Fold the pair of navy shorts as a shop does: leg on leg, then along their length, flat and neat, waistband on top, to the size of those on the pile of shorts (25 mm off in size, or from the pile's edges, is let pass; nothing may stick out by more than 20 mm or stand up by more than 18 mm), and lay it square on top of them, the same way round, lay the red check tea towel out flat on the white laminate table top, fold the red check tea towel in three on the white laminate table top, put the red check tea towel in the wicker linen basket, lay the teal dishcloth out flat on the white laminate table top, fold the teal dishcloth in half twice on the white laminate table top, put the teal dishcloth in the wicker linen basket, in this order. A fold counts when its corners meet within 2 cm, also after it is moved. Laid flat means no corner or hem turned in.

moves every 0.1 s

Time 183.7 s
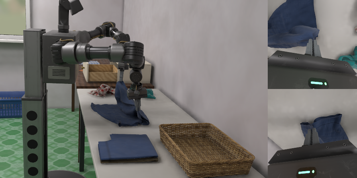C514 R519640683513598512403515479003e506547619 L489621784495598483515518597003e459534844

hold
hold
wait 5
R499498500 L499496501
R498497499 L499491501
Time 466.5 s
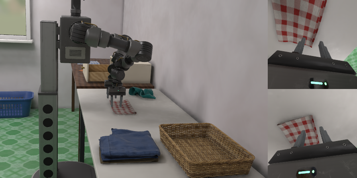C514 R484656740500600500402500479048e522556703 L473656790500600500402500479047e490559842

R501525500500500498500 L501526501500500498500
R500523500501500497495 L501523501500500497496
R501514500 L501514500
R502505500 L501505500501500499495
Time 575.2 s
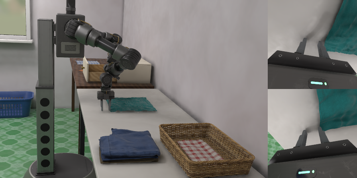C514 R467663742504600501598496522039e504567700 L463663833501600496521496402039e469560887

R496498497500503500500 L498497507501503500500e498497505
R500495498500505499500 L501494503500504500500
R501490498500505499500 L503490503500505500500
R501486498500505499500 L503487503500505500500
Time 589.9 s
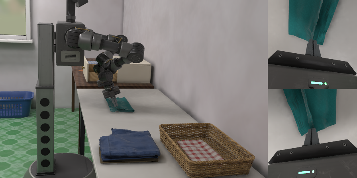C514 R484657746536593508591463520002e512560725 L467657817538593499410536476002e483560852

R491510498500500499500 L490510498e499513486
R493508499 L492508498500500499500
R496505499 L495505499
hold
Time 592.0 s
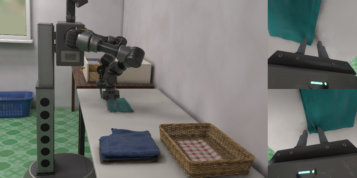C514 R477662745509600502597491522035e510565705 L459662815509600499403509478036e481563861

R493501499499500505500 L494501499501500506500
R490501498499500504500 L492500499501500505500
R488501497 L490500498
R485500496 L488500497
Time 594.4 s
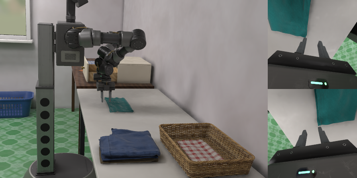C514 R467648743504600501597496522039e513540727 L451648814504600500402504478039e483552856

hold
hold
R507504500500500501500e503505483 L500500505500498501500
R514508501e503511467 L501499510500496501500
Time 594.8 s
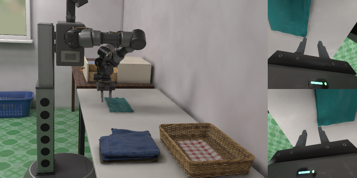C514 R468648743503600501597497522039e513541725 L452648815503600500403503477039e483552857

R516511500500500501500e502515464 L501498512500494500500
R514511499500500501500e500516468 L501498512500493500500
R511511500499500501500e500517475 L501498514500493501500
R508511500499500501500e499516482 L501498516500493501500
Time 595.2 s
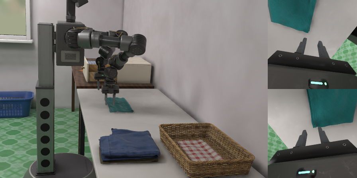C514 R474653743502600501598498522039e513547712 L452647819503600500405503469039e482551864

R504512500500500501500e498515487 L501499517499492500500
R502513500e498516489 L501499518499491500500
R501514501e497521489 L502497518500491501500
R500515500e496524488 L501498518500491501500
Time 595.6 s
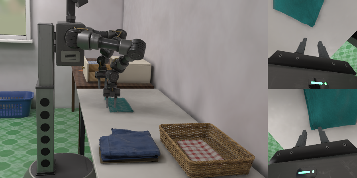C514 R475659743500600500598500522039e512555707 L453646827502600500410501457039e479549874

R499513500e496522489 L501498519500490501500
R499509500500500500500e496517492 L501498520500489501500
R495506499e497513495 L501498520500489501500
R492504498e497513496 L500499520500490501500
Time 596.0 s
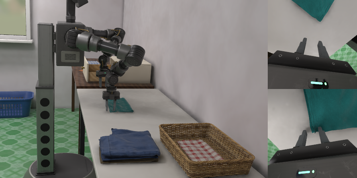C514 R475663743500600500598500522039e510562703 L454645836500600500418500443039e475548885

R490502498e497512497 L500498520500489500500
R491501498e497511498 L500498520500489500500
R494502499e497510497 L500498521500489500500
R497502499e497509495 L500499521500489500500
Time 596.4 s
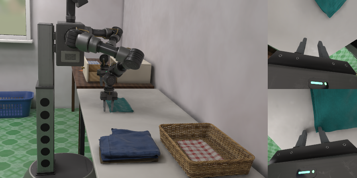C514 R471664742500600500598500522039e509567702 L454645844500600500428500431039e469546896

R498502499e497507497 L500499520500488500500
R499503500 L500499520500488500500
L500498520500489500500
L499498520500489500500e484494521
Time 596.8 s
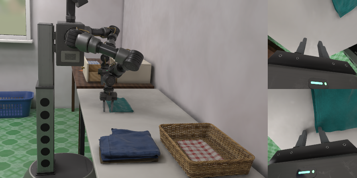C514 R471664742501600500598499522039e508569701 L454644853500600500441500419039e462545906

R500501500 L500499519500489500500e484495519
R500498500 L500499518500489500500
R500492500 L499499518500490500500e481502521
R500486500 L499499517500490500500e479506521
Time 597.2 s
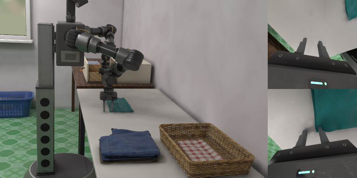C514 R471663742500600500598500522039e509568701 L454644861500600499454500411039e454544914

R500482501500503500500 L499499517500490500500e480504519
R500482502500506500503 L499499517500490500500
R501484504500508500500 L499499515500491500500
R503485507499509500504 L499499514500491500500
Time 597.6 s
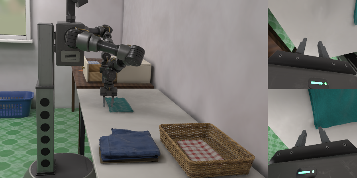C514 R471657743500600501599499516042e511562703 L453643867500600499466499406039e446544921

R504484510499510500500 L499499513500491500500
R505483514500510500500 L499499513500492500500
R506483517500510500500 L499500512500493500500
R507484518500510500500 L499500510501493500500
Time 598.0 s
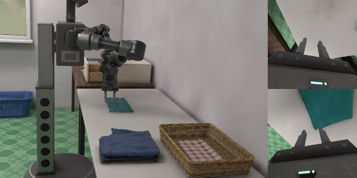C514 R473649748500600500600500500043e513554710 L453643873500600499479499402039e440544925

R509483520500510500503 L499500509501494500500
R509484520500509500500 L499499508500495500500
R505490514500506500500 L499500505
hold
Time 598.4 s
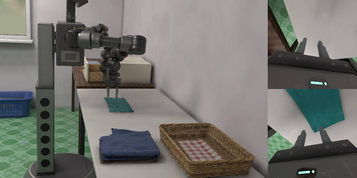C514 R476643756500600500599500487046e513547716 L453643877500600499487499401039e436544928

R500500500
hold
hold
hold
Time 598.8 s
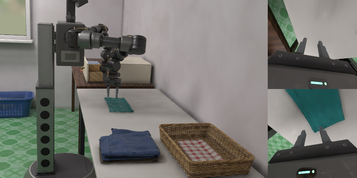C514 R476643756500600500599500487046e513547716 L453643876500600499487499401039e436544928

R500500499
L500499499
hold
hold
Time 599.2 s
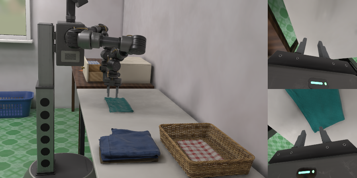C514 R477643756500600500599500487046e513547716 L453643876500600499486499401039e437544927

hold
hold
R500499506500504500500
R500499513500508500500
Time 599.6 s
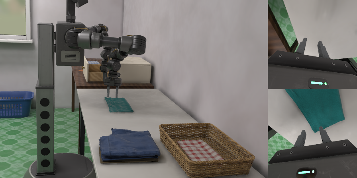C514 R476643756500600500599500487046e513547717 L453643876500600499486499401039e437544927

R500498519500511500500
R500498521500512500500e500495521
R499498523500513500500e500494523
R499499526500515500503
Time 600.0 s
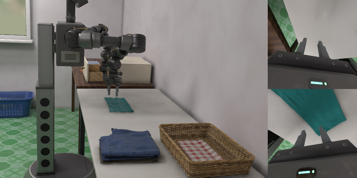C514 R477642764500600500596500470046e513546726 L453643876500600499486499401039e437544927

R499499528500516500500
R499499530501517500500
R500499532501517500500
R500500533500518500500
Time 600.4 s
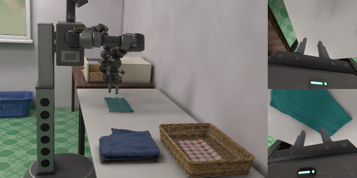C514 R477642778500600500584500446049e512546737 L453643876500600499486499401039e437544927

R499499534500518500500
R498500535500519499500
R498502534500518499500
R498504534500518500500
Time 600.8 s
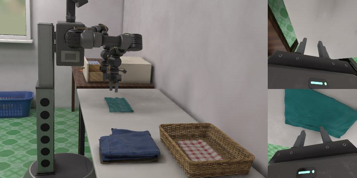C514 R476642791500600500568500427049e508547749 L453643876500600499486499401039e437544927

R498507534501518500500
R499510534501517500500
R499513532500516500500e487510526
R498515531500515500500
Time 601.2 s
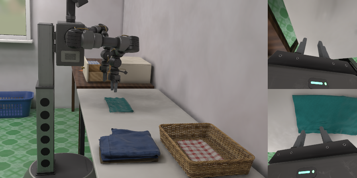C514 R476645806500600500547500412049e503552760 L453643876500600499486500401039e437544927

R498515529501514499500
R498514527501513499500
R499512523500511500500
R499511519500509500500
